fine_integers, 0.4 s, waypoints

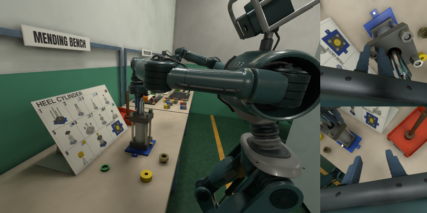R 468 -241 309, 45 45 -77, 71 -71 0, 49. L 522 -3 190, 0 0 -100, -70 71 0, 17. Base. Camera 255 674 430, 22 -93 -30, -97 -24 5
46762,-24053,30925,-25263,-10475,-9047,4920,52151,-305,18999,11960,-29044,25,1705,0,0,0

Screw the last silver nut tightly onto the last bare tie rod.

46799,-24064,30892,-25263,-10472,-9039,4920,52319,-318,19088,-724,-31426,-128,3,-5,4,0
